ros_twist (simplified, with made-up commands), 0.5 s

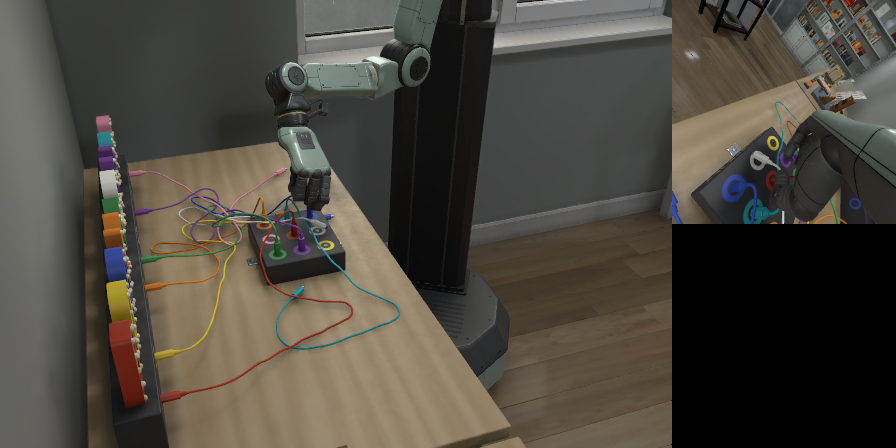R 545 -200 112, 13 -15 -98, 70 71 -1, 10, tips 22 35 129, 24 77 130, 8 53 90, -14 48 80. Base. Camera 1710 186 840, -82 -22 -53, -26 97 -1

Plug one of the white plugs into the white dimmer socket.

twist: {linear: {x: 0.001, y: 0.000, z: -0.040}, angular: {x: 0.06, y: 0.03, z: 0.05}}
gripper: {position: 0.010}
thumb: {thumb_x: 0.000, thumb_y: 0.000, thumb_z: 0.000}
index: {index_x: 0.000, index_y: 0.000, index_z: 0.000}
middle: {middle_x: 0.000, middle_y: 0.000, middle_z: 0.000}
ring: {ring_x: 0.000, ring_y: 0.000, ring_z: 0.000}
cmd_vel: {linear: {x: 0.000, y: 0.000}, angular: {z: 0.000}}
